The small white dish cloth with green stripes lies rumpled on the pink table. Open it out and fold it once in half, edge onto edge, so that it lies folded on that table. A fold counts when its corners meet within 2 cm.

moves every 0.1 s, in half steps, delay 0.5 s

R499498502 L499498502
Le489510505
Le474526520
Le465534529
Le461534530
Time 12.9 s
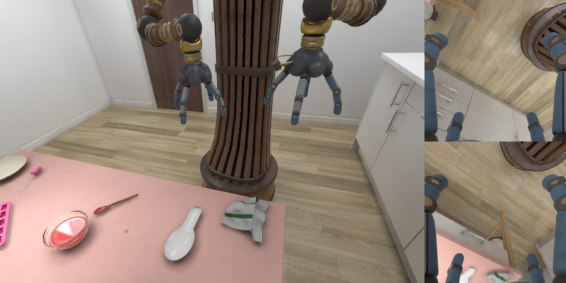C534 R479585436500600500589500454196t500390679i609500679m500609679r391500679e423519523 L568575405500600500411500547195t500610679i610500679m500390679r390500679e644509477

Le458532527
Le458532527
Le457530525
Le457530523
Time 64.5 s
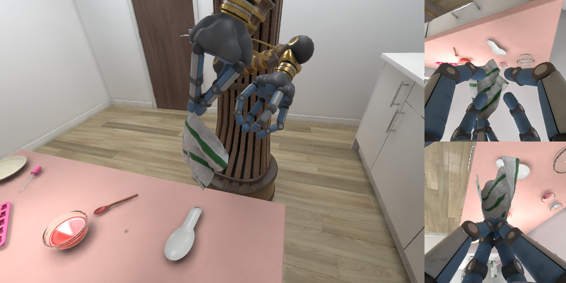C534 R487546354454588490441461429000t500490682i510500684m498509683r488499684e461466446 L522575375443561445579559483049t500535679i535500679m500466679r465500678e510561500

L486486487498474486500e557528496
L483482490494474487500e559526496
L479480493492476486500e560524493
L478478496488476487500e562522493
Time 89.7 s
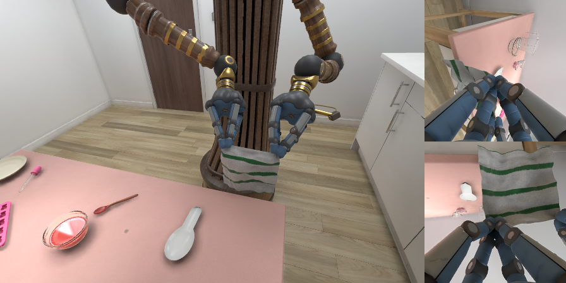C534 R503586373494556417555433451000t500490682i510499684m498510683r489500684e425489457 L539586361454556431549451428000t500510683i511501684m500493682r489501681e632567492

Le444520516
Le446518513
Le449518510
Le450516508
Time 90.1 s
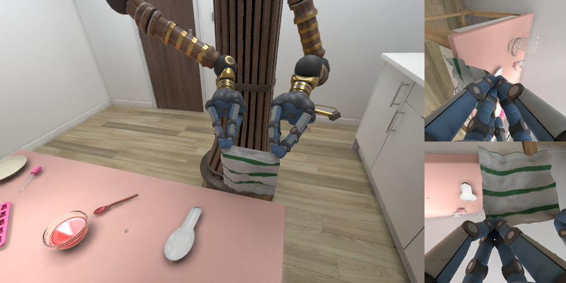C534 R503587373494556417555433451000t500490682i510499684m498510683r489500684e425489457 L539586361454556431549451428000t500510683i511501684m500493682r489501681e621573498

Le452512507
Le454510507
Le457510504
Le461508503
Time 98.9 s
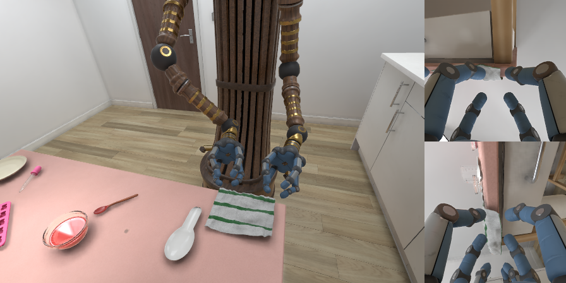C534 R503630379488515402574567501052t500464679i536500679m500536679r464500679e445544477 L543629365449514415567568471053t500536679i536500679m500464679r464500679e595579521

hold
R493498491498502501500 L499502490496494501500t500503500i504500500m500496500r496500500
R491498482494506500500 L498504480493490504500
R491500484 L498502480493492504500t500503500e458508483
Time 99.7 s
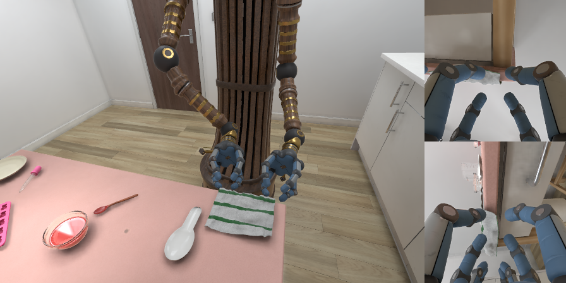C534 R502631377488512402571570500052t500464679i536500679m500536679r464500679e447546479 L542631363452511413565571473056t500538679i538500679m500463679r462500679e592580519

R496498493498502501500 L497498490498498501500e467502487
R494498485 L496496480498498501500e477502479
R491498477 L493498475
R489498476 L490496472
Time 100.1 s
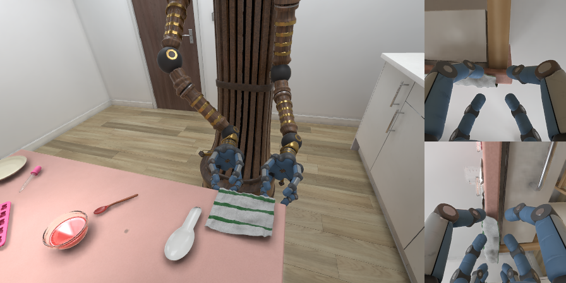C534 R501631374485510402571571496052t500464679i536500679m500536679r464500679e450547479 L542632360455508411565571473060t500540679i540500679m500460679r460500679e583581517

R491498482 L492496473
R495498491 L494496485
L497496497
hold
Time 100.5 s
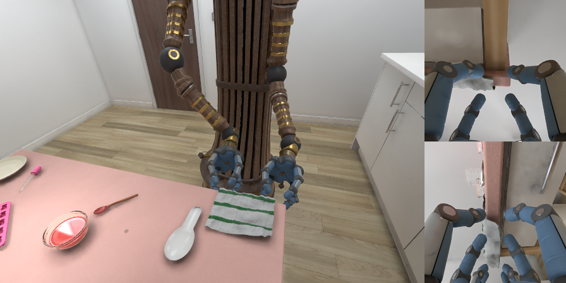C534 R499631371484509402570571495052t500464679i536500679m500536679r464500679e453547479 L542632356457507410566571474060t500540679i540500679m500460679r460500679e577582514

hold
R501494502t500503500i498500500m500497500r503500500 L499496504t500498500i498500500m500502500r503500499
R503492503t500506500i496500500m500494500r505500500 L498492507t500495500i495500500m500505500r506500499
R503492503t500506500i495500500r505500500 L498490509r506500500
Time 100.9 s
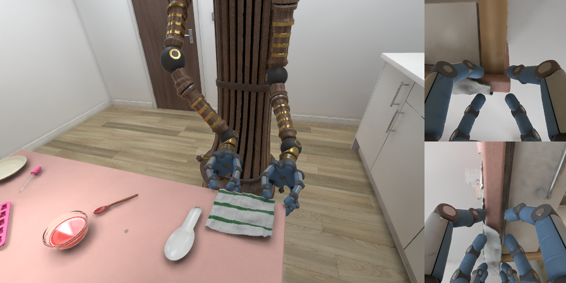C534 R498631367484509402571571495052t500464679i536500679m500536679r464500679e454547478 L540632351456507410566571473060t500540679i540500679m500460679r460500679e576582509

R502492506t500506499i495500500m500494499r506500499 L498490509t500495500i495500500m500505500r505500500
R501492504t500506500i495500500m500494500r506500500 L496490509t500495500i495500500m500505500r505500500
R501492504t500506500i499500500m500494500r505500500 L496490507t500495500i495500500m500505500r505500500
R503492503t500505500i500500499m500495500r505500500 L496490507t500495500i495500500m500505500r505500500
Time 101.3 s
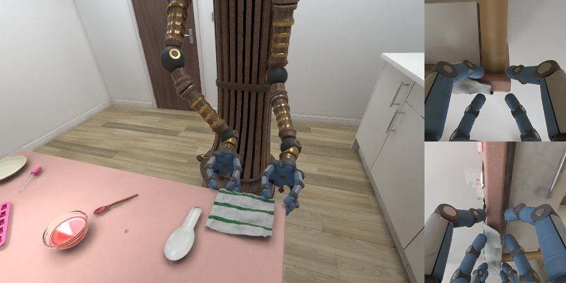C534 R498631367484509402570571495050t500466679i535500679m500535679r465500679e454547478 L540631352457507410566571474058t500539679i539500679m500461679r461500679e576582509

R505492503t500506500i499499499m500494500r505500500 L496492507t500495500i495500500m500505500r505500500
R505492503t500506500m500494500r505500500 L494492508t500499499i495500500m500505500r505500500
R505492503t500505500m500494500r505500500 L494490508i495500500m500505500r505500500
R505492503t500506500m500494500r506500500 L495490510i494500500m500505500r505500500
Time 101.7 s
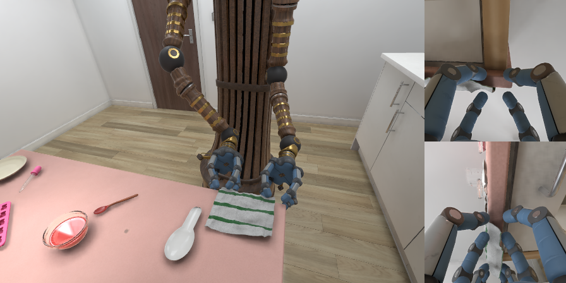C534 R499629368484509402571571495034t500474679i532501680m500528679r472500679e453546478 L540630353457507410566571474045t500532679i533500679m500467679r468500679e576582512

Rt500506500m500494500r506500500 L495490510t500498499i494500500m500506500r506500500
R502494501t500506500m500494500r506500500 Li494500500m500506500r506500500
R503496503t500506499m500493499r506500499 L497498503i494500499m500506499r506500499
R505498503t500506500m500493499r506500500 L497498503i494500499m500506499r506500499
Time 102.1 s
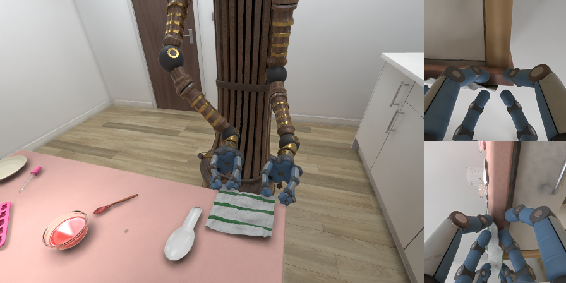C534 R500628368484509402571571495021t500481679i535502680m500521679r478500679e452546477 L539629354457507410566571474041t500533680i527500679m500473679r474500679e577582513

Rt500506500m500493499r506500500 L497496505i494500500m500506500r506500500
R503496503t500506500m500493499r507500499 L497496505i495500500
R503496503t500508499m499491500r509500499 L495496505i495500500m500505500r505500500
Rt500507499m499490500r511500500 L497496505i494500500m500506500r506500500
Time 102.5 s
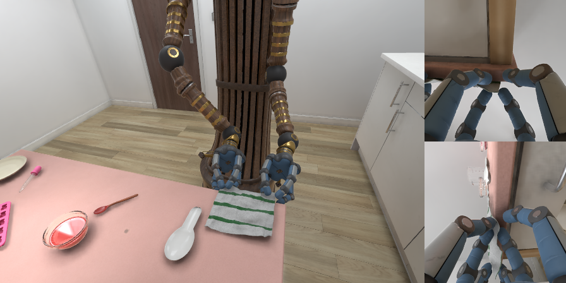C534 R501627368484509402571571495007t500488679i532500679m500515680r484500679e453546477 L538627355457507410566571474032t500531679i521500679m500479679r480500679e577582515

R501498502m499495497r512501498 L497496505i494500500m500506500r506500500
Rt500509496i494500498m499488494r512501493 L497496505i493500499m500507499r507500499
Rt500514493i487500495m498479490r520500488 L497496505i491499500m501510500r509499500
Rt500518490i482500492m498472486r526500483 Li490499499m501511499r509499499
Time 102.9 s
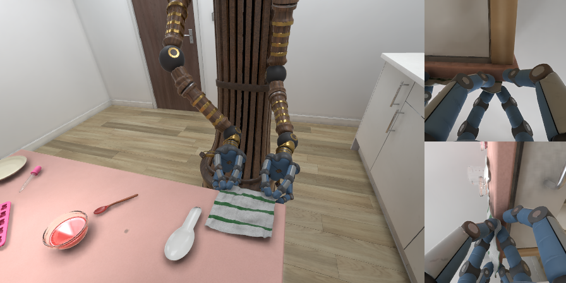C534 R502627368484509402571571495000t500492681i531500679m501512682r486500682e453546477 L537627356457507410566571474026t500531679i514500679m500485679r486500679e577582515

Rt500519490i486500493m498471485r527500484 Lt500498499i492498495m501511496
Rr528500484 Lt500494497i486498490m501514490r512498493
Ri496500498 Lt500495500i492497497m501507497r507497497
Rt500521489r528501485 Li492496497r504496498
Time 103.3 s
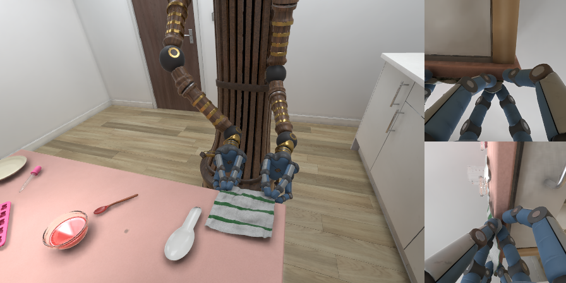C534 R502627368484509402571571495000t500493682i529500678m502512683r488500684e453546477 L537627357457507410566571474024t500531679i512501681m499488682r490502681e577582516

Ri496499498 Lt500498502i493496497m501506498r504496499
Lt500496501
Rr528500484 Lt500495500
Lt500494500
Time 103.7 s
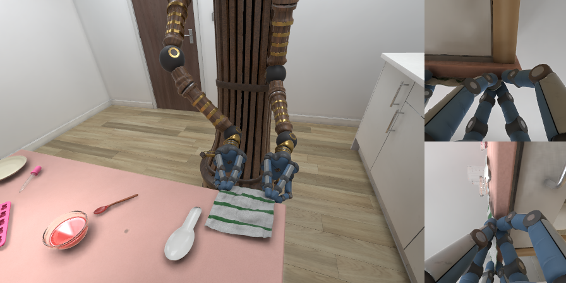C534 R502627368484509402571571495000t500492683i516501673m503510684r488499683e453546477 L537627357457507410566571474016t500527677i512504682m499491683r493504682e577582516

Lt500494500
Lt500494500
Lt500492499
Lt500493497i486498495m501514494r510497495
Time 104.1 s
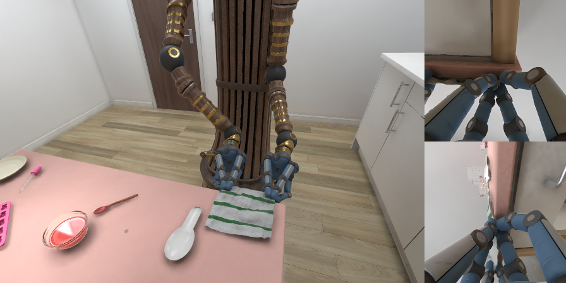C534 R502627368484509402571571495000t500493682i516501673m503510684r489500684e453546477 L537627357457507410566571474014t500523679i512503683m499490684r492503683e577582516

Lt500489494i478498491m501522489r519497491
Lt500484491i471498486m501530484r526498486
Lt500484491i470499484m501530483r526498485
Li470498484
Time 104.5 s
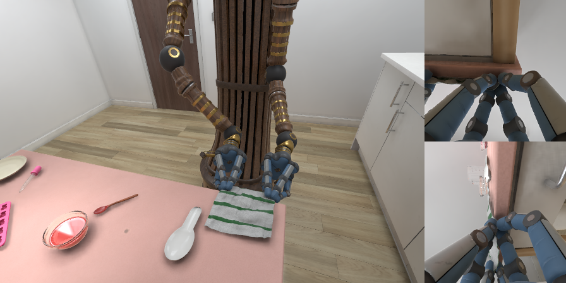C534 R502627368484509402571571495000t500493682i516501673m503510684r489500684e453546477 L537627357457507410566571474011t500520681i512502683m499489684r492503683e577582516

hold
R499494502499500498500 L499494502
R499480504505500496500 L499480504506502498500
R500464506511498495500 L500466506512502497500
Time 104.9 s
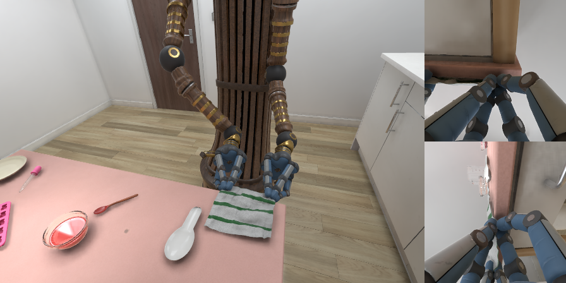C534 R502627368484509402571571495000t500493682i516501673m503510684r489500684e453546477 L537627357457507410566571474007t500516680i511502684m498490684r493503683e577582516

R498458507512498497500 L500460508513502496500
R498462507512498497500e460468484 L502460506512502497500e532498510
R500464506509498495500e465468485 L501462504510502497500e528498504
R502464506509500495500 L501464504510502497500e514498504
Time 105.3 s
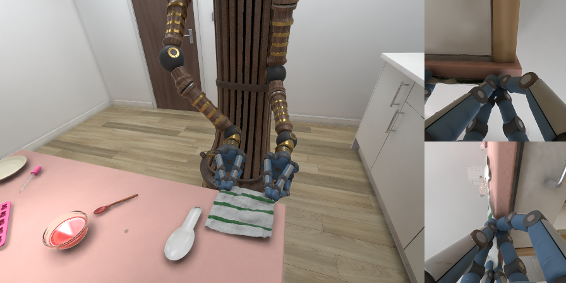C534 R502627368484509402571570495000t500493682i516501673m503510684r489500684e453546477 L537626357456507410566571474006t500515679i510502684m498490684r493503683e577582516

R500464506512500497500 L501464504512502497500e495500505
R498456507513498496500 L502456506513502496500e479500506
R500448508515498494500 L502446508517502495500e476502503
R501440510517498493500 L503440510519502495500e480502497
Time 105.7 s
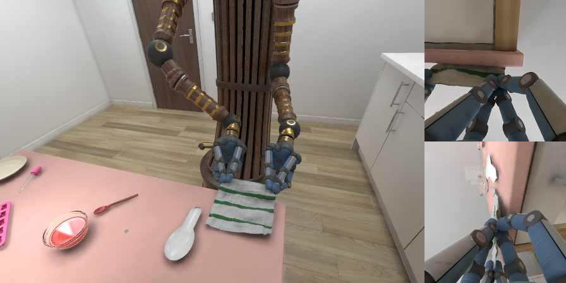C534 R502619369485519403573568502000t500493682i516501673m503510684r489500684e443539474 L537619358455517412567571479006t500515679i510502684m498490684r493503683e583581520

R501432512521498492500 L503432512521504494500
R502420514523498491500 L506422513525504493500
R504418515524498491500 L506418513527504492500
R504420515524498491500e459434487 L504422515525504493500
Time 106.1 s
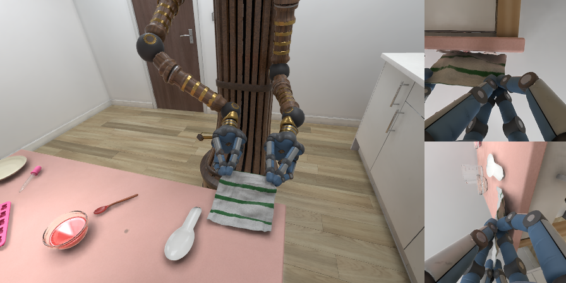C534 R502611370487528405575565509000t500493682i516501673m503510684r489500684e434532472 L537610359454526415569571485006t500515679i510502684m498490684r493503683e582581522

R504432513519498493500e470442488 L504434513521504494500
R501448510515498494500 L503450512517504495500
R502472506 L500470506
hold
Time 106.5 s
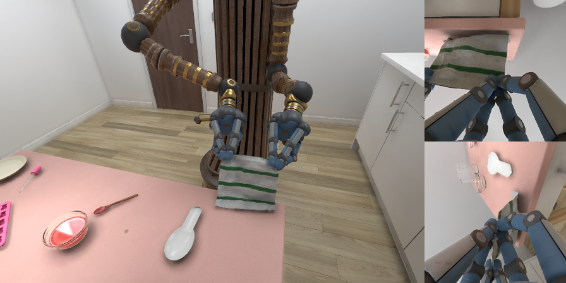C534 R503596373490544410579558520000t500493682i516501673m503510684r489500684e424522470 L538595361454543422572569496006t500515679i510502684m498490684r493503683e579581520

R501498504500500500500
L499498502
hold
hold
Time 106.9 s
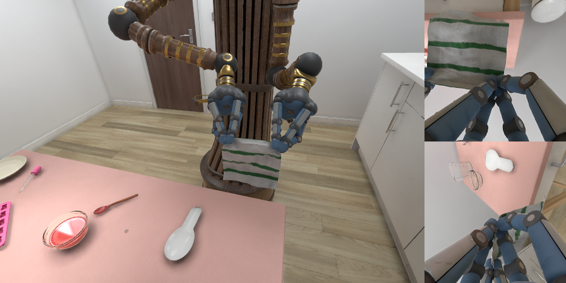C534 R504584376494555417581551528000t500493682i516501673m503510684r489500684e416510468 L540584364455555430575566504006t500515679i510502684m498490684r493503683e578582511

L497498503
hold
hold
R499498502 L499498502
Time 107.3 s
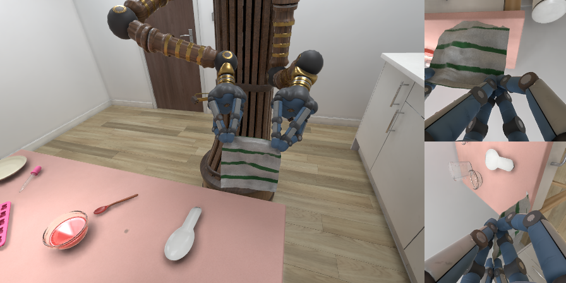C534 R504583376494556417581550529000t500493682i516501673m503510684r489500684e416509468 L540583364455555430575566504006t500515679i510502684m498490684r493503683e578582510

hold
hold
hold
hold
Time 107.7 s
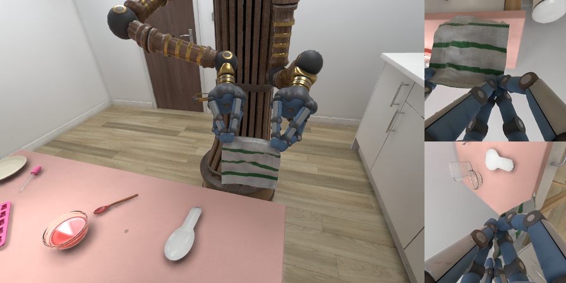C534 R504583376494556417581551529000t500493682i516501673m503510684r489500684e416509468 L539583364454555430575566504006t500515679i510502684m498490684r493503683e578582510

hold
hold
hold
hold
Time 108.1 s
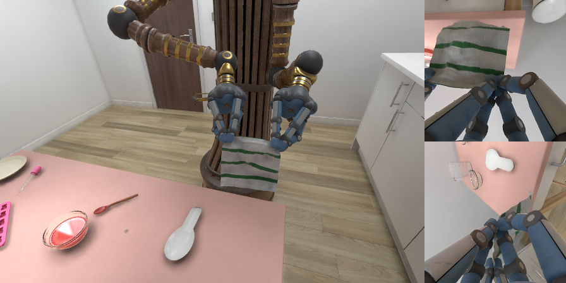C534 R504583376494556417581551529000t500493682i516501673m503510684r489500684e416509468 L539583364454555430575566504006t500515679i510502684m498490684r493503683e578582510

hold
hold
hold
hold
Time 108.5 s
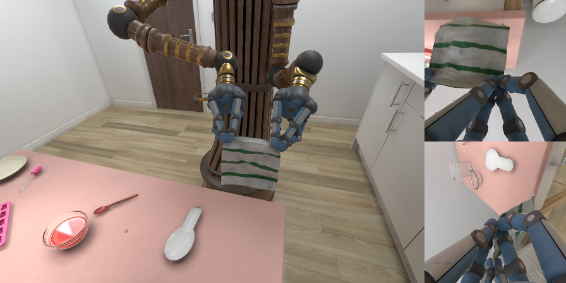C534 R504583376494556417581551529000t500493682i516501673m503510684r489500684e416509468 L539583364454555430575566504006t500515679i510502684m498490684r493503683e578582510

hold
hold
hold
hold
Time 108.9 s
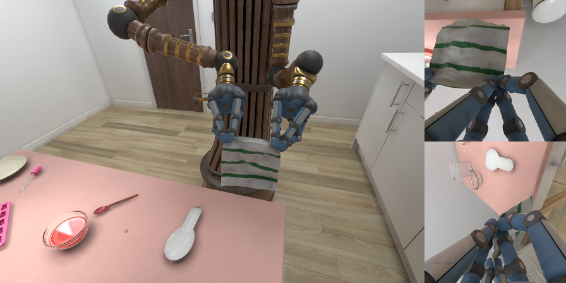C534 R504583376494556417581551529000t500493682i516501673m503510684r489500684e416509468 L539583364454555430575566504006t500515679i510502684m498490684r493503683e578582510

hold
hold
hold
hold
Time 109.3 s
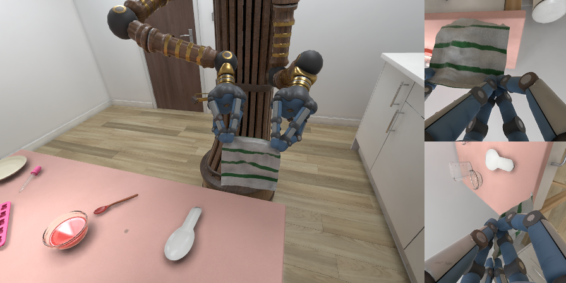C534 R504583376494556417581551529000t500493682i516501673m503510684r489500684e416509468 L539583364454555430575566504006t500515679i510502684m498490684r493503683e578582510

hold
hold
R501514512 L501514512
R504532520 L505530519
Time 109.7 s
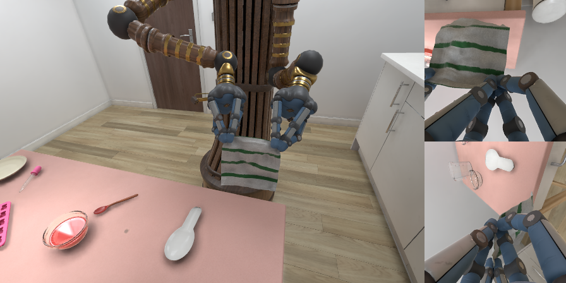C534 R504583376494556417581551529000t500493682i516501673m503510684r489500684e416509468 L539583364454555430575566504006t500515679i510502684m498490684r493503683e578582510

R505548519 L505548519
R503558512 L501560512
R497564497e518530505 L496564495
R490558478e519520501 L491558477
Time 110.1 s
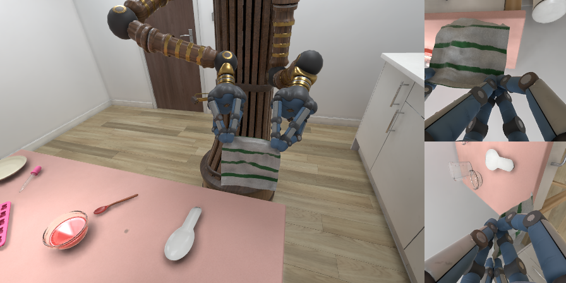C534 R504584376494556417581551529000t500493682i516501673m503510684r489500684e416509468 L539583364454555430575566504006t500515679i510502684m498490684r493503683e578582510

R484542457 L484542459
R480528443 L478526446502500499500
R478514438 L476512438
R478506438 L477506436
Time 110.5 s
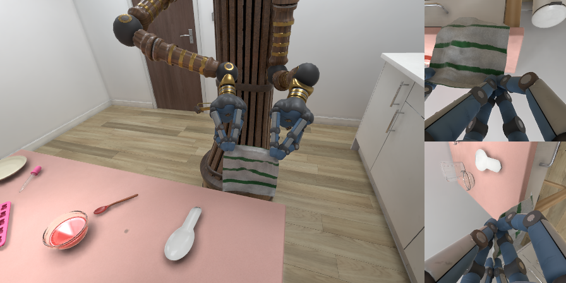C534 R505595379494556417581551529000t500493682i516501673m503510684r489500684e418516469 L540595366454555430575566504006t500515679i510502684m498490684r493503683e579582516

R478500438 L477502436
R476500438e520486482 L478500438
R476500436 L478500438
R477500434 L478502436
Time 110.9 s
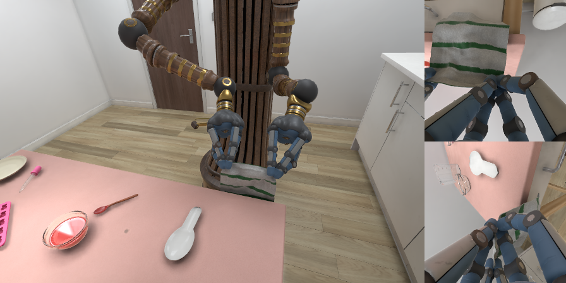C534 R501605368494556417581551528000t500493682i516501673m503510684r489500684e422519469 L536604356454556431575567504006t500515679i510502684m498490684r493503683e578582509

R478504436 L478504436
R478504438 L478504438
R476504438 L477504440
R477502442e543496482 L477504442
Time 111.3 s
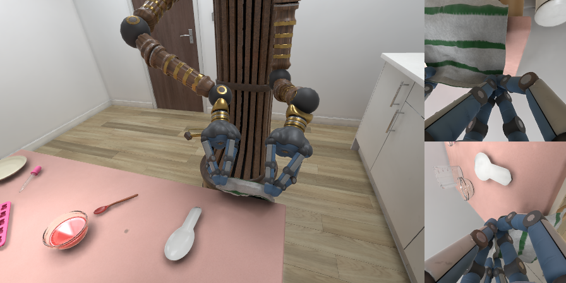C534 R497606353494556417581551529000t500493682i516501673m503510684r489500684e426517466 L531605341454556431575567504006t500515679i510502684m498490684r493503683e576582495

R482502453 L482504451
R488500464 L486502466
R493500483 L492498486
L497496497
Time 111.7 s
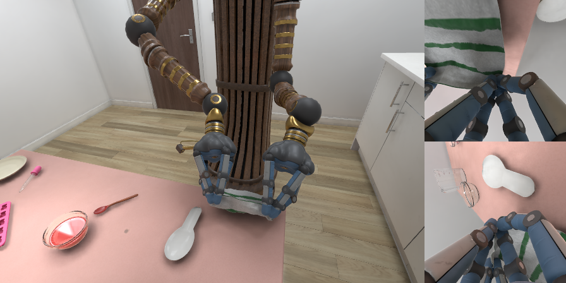C534 R492607339494556417581551529000t500493682i516501673m503510684r489500684e432516463 L527607326454556431575567504006t500515679i510502684m498490684r493503683e573580480

hold
hold
hold
hold
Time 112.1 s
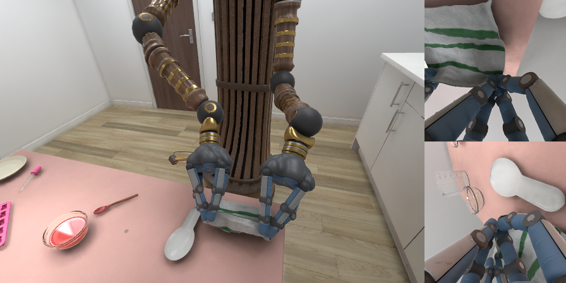C534 R488608328494556417581550529000t500493682i516501673m503510684r489500684e439516460 L523608317454556431575566504006t500515679i510502684m498490684r493503683e571577469

L502498501
hold
hold
hold
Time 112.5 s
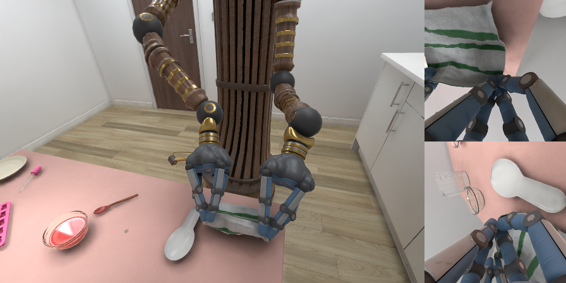C534 R488608328494556417581551529000t500493682i516501673m503510684r489500684e440516460 L523608316454556431575566504006t500515679i510502684m498490684r493503683e571577468

hold
hold
R501500518 L503500518
R505502534 L505502534
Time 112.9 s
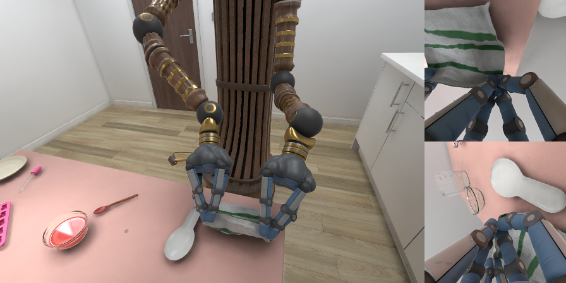C534 R488609328494556417581551529000t500493682i516501673m503510684r489500684e440516460 L523608316454556431575566504006t500515679i510502684m498490684r493503683e571577468

R506504542 L508504543
R506506544 L509506545
R510512543 L510512543
R512518540e494512508 L510518541
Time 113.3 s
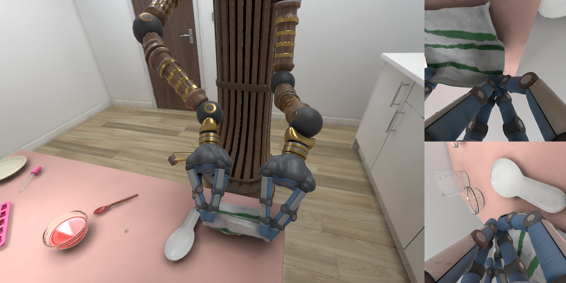C534 R488608328494556417581551529000t500493682i516501673m503510684r489500684e440516460 L523608316454556431575566504006t500515679i510502684m498490684r493503683e571577468

R513524538 L510524537
R510526535 L509526533
R509528531 L508526529
R505522524 L507522523
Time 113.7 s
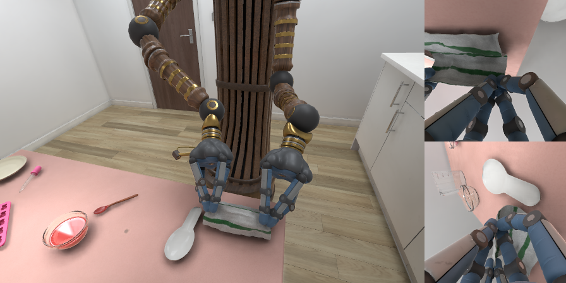C534 R490610337495556417581551529000t500493682i516501673m503510684r489500684e434518463 L525610325454556431575566504006t500515679i510502684m498490684r493503683e572579476

R502514514 L504512513
L500502506
hold
hold
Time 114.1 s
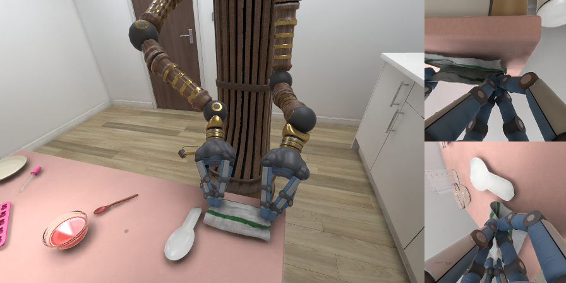C534 R493616345494556417581551529000t500493682i516501673m503510684r489500684e433521465 L528616333454556431575566504006t500515679i510502684m498490684r493503683e574581484

hold
hold
R499496502
R499494502 L499496502
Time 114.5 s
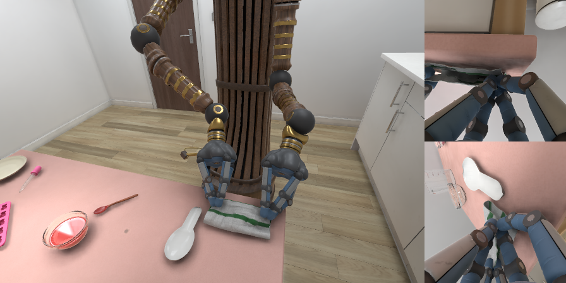C534 R493619347494556417581551529000t500493682i516501673m503510684r489500684e433524467 L528618335454556431575566504006t500515679i510502684m498490684r493503683e574582487

hold
hold
R499498502
hold
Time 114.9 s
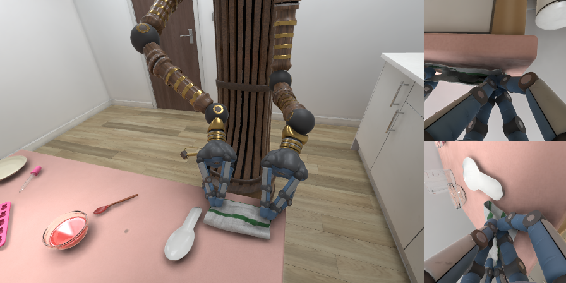C534 R493619347494556417581551529000t500493682i516501673m503510684r489500684e433524466 L528618335454556431575566504006t500515679i510502684m498490684r493503683e574582487

R499498504 L500494506
R501498510 L502490514
R503498512 L504490515
hold
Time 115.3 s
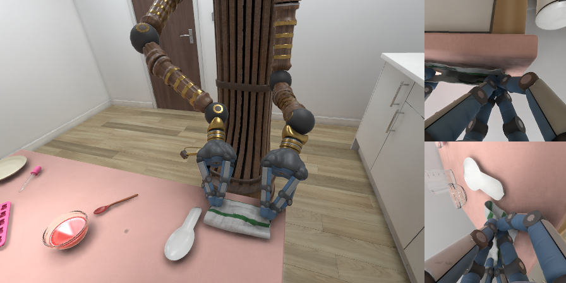C534 R493618347494556417581551529000t500493682i516501673m503510684r489500684e433523466 L528618335454556431575566504006t500515679i510502684m498490684r493503683e574582487

hold
hold
hold
hold
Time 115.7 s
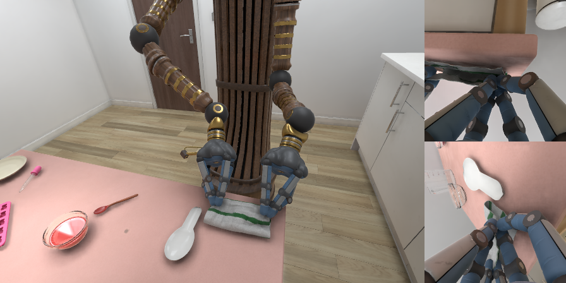C534 R493618348494556417581551529000t500493682i516501673m503510684r489500684e432524467 L529617336454556431575566504006t500515679i510502684m498490684r493503683e574582489

Rt500517491i497499499m497475487r525500486 Lt500489494i475498487m502526486r523497487
Rt500505496i500499502m497489493r511500491 Lt500496496i489498492m502512492r508497494
Rt500491497i504499505m497506496r495500495 Lt500504499i508498498m502494496r490497499
Rt500486497i505500506m497513496r485500499 Lt500507500i515498498m502487497r483498499
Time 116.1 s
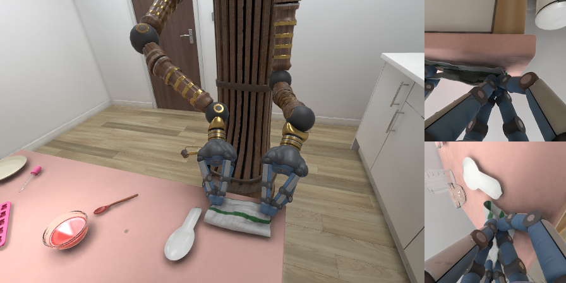C534 R494618348494556417581551529000t500493682i516501673m503510684r489500684e432524467 L529617337454556431575566504006t500515679i510502684m498490684r493503683e575582489

Rt500487497i505500504m496516496r488500496 Lt500508502i515498497m502483498r479497500
Rt500491499m498513498 Lt500504501i509499496m501490497r490499497
Rt500497499i501500500m499505500r499500498 Li502500498m500498499r498500498
Rm500500501 Li499500499m500502499r503500498
